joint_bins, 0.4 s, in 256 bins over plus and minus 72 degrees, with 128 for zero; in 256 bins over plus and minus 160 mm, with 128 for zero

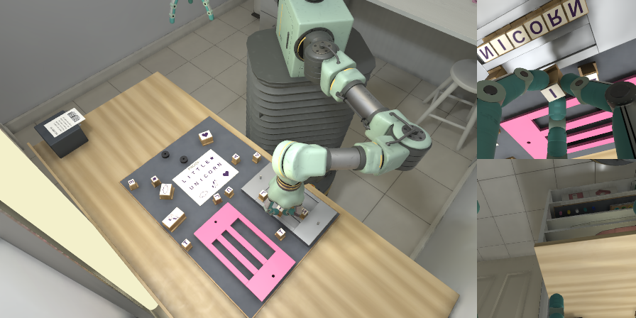R joints 111 36 -79 107 -117 136 115, 423 -158 236, 0 0 -100, 0 100 0, 142, tips 0 -82 147, 71 41 147, -71 41 147. L joints 82 110 -73 109 -125 120 93, 224 600 88, 1 -1 -100, -69 72 -1, 15, tips 0 13 146, 16 -8 146, -14 -7 147. Torso joints 259. Base. Camera 383 967 882, -6 -57 -82, -99 13 -1

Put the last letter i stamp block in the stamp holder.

128 128 128 128 128 128 128 255 128 128 128 128 128 128 128 128 128 131 126 120 138 131 118 140 1 128 128 128 128 128 128 128 128 128 128 128 128 128
